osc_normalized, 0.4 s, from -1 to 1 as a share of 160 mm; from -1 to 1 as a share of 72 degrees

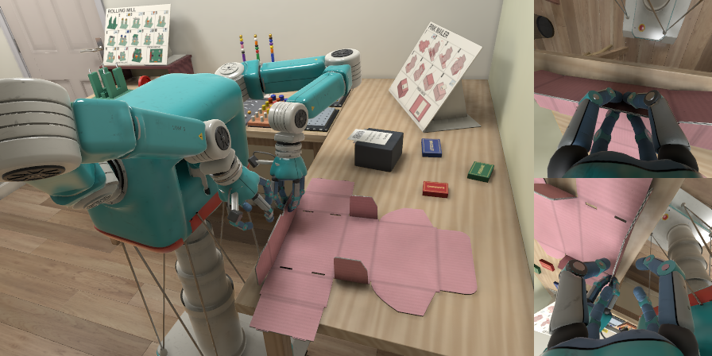R 304 -105 133, 17 35 -92, -94 33 -5, 50, tips 0 -32 123, 32 0 123, 0 32 123, -31 0 123. L 315 19 61, 3 -27 -96, -79 58 -18, 1, tips 0 9 121, 10 0 121, 0 -5 122, -6 0 123. Base. Camera 647 -653 609, -42 74 -52, 90 43 -11

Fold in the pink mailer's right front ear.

[0.139, -0.307, -0.140, -0.268, -0.043, -0.072, 0.21, 0.000, 0.000, 0.000, 0.000, 0.000, 0.000, 0.000, 0.000, 0.000, 0.000, 0.000, 0.000, -0.012, -0.005, -0.060, 0.000, 0.000, 0.000, 1.00, 0.000, 0.000, 0.000, 0.003, 0.000, 0.006, 0.000, 0.000, 0.000, 0.000, 0.000, 0.000, 0.000, 0.000, 0.000]
